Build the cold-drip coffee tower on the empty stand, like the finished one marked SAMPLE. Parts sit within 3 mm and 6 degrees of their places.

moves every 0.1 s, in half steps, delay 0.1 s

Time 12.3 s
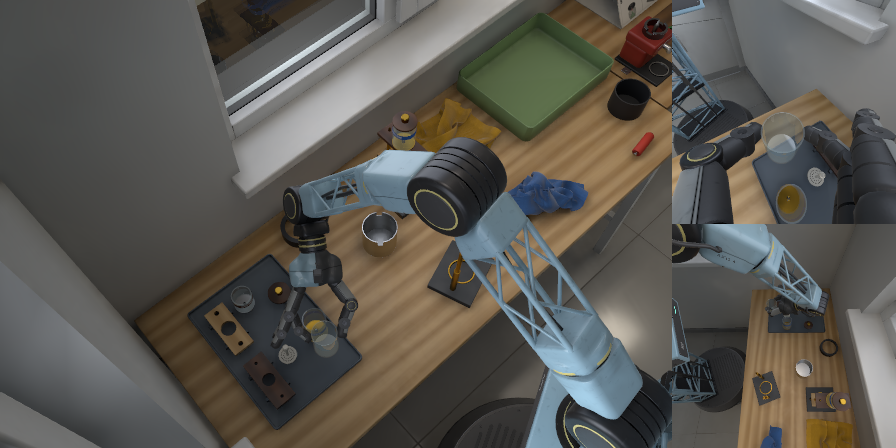C560 R488830379501558419400500499050t500460676i530601674m500534678r470601674e543704384

R592466561500532500500
R592468561500532500500
R592468561500532500500
R592468561498532499500e568464499
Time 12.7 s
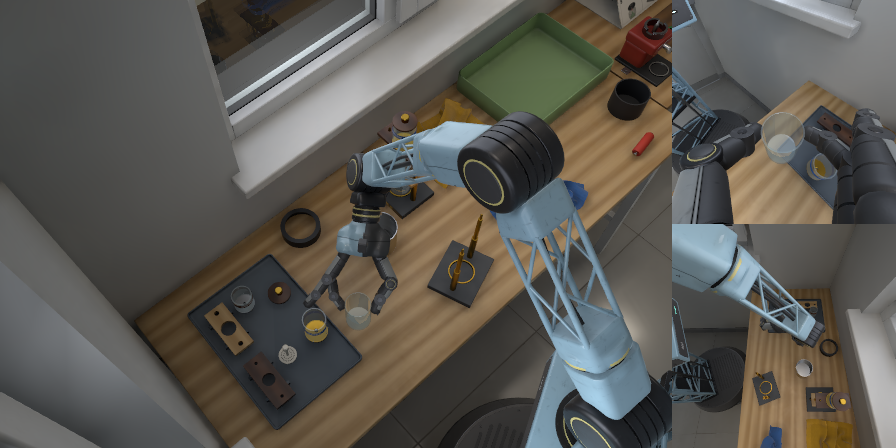C560 R507823392481559421403500524050t500460676i530601674m500534678r470601674e560694386

R590470560498532499500e563466496
R590470560500532500500
R593468559500532500500
R593470559498534499500
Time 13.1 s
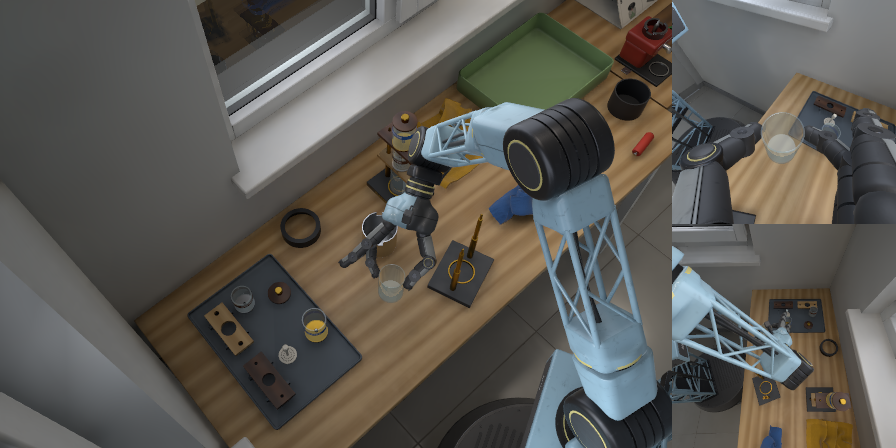C560 R524817403464558427410500544050t500460676i530601674m500534678r470601674e575687385

R588470558498534499500
R589470558500532500500
R591468558501532498500
R591468558500532500500
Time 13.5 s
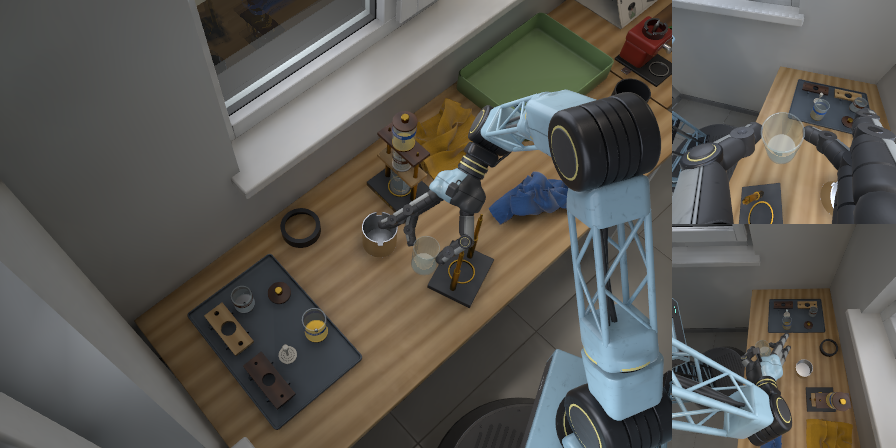C560 R543811416447558439425500566050t500460676i530601674m500534678r470601674e588682384

R591470555500532500500
R590472557500532500500
R586478555498534499500
R570508543498536499500
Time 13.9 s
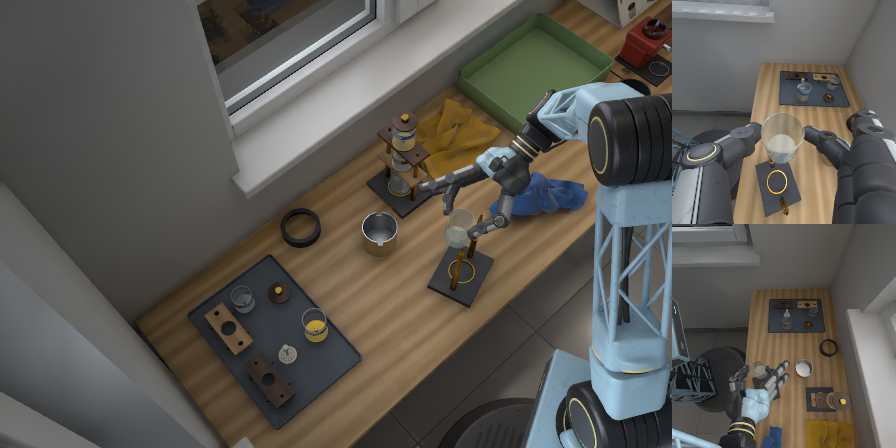C560 R564805430432558456446501584050t500460676i530601674m500534678r470601674e598680382

R550544530500534500500
R524576515500522500500
R507594504e492542559
R500584500
